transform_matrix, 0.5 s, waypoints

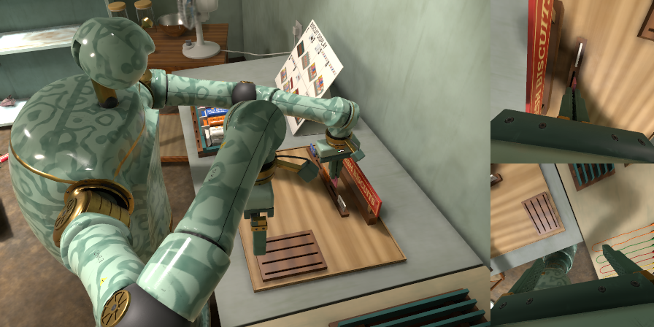R 370 -244 314, 0 0 -100, 0 -100 0, 110. L 630 94 90, 5 1 -100, -99 -12 -5, 3. Base. Camera 335 -679 838, 4 75 -66, 100 -8 -3
right matrix: 1.000 0.000 -0.002 0.370 0.000 -1.000 0.000 -0.244 -0.002 0.000 -1.000 0.314; gripper: 0.110
left matrix: 0.123 -0.991 0.049 0.630 -0.992 -0.122 0.006 0.094 0.000 -0.049 -0.999 0.090; gripper: 0.003
base: 0.000 0.000 0.000

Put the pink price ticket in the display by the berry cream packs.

right matrix: 1.000 0.000 -0.001 0.370 0.000 -1.000 0.000 -0.244 -0.001 0.000 -1.000 0.314
left matrix: 0.122 -0.992 0.030 0.562 -0.992 -0.121 0.031 0.164 -0.027 -0.034 -0.999 0.137; gripper: 0.000
